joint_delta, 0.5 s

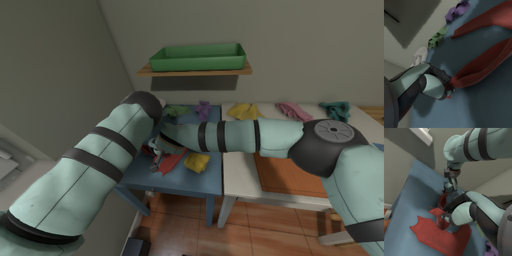R joints 113 8 -87 78 -125 47 -148, 453 266 848, 5 9 -99, 42 90 10, 0, tips 14 38 103, 19 48 105, 4 45 104. L joints 114 17 139 103 108 78 44, 528 449 756, 0 0 -100, -100 1 0, 1, tips 13 -35 103, 20 -49 105, 3 -49 104. Torso joints 144. Base. Head 17 29. Camera 219 29 1257, 68 26 -68, 29 -96 -8

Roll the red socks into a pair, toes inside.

R509503505498527505473500t503525486i497482491m500492496 L523485416491410575535499t504474486i497519491m500508496 B500500500
